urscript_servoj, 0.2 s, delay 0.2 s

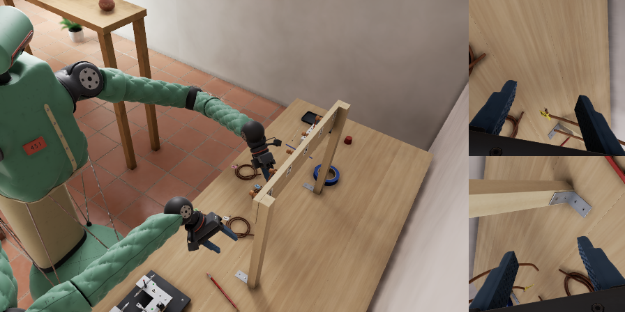R joints 77 28 -87 109 -141 67 138, 808 85 166, 63 30 -72, -51 -53 -67, 66. L joints 30 56 -24 109 -121 65 82, 827 406 167, 63 -29 -72, 52 -52 67, 66. Torso joints 664. Camera 1120 -500 1214, -33 64 -70, 87 50 5
servoj([1.3372, 0.4933, -1.5169, 1.9077, -2.4640, 1.1722, 2.4104]) # right
rq_move(101) # right
servoj([0.5300, 0.9718, -0.4194, 1.9059, -2.1048, 1.1300, 1.4271]) # left
rq_move(103) # left
set_torso([0.664])

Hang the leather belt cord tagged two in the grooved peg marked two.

servoj([1.3396, 0.4960, -1.5170, 1.9115, -2.4588, 1.1748, 2.4095]) # right
servoj([0.5294, 0.9751, -0.4173, 1.9060, -2.0988, 1.1315, 1.4245]) # left
set_torso([0.663])
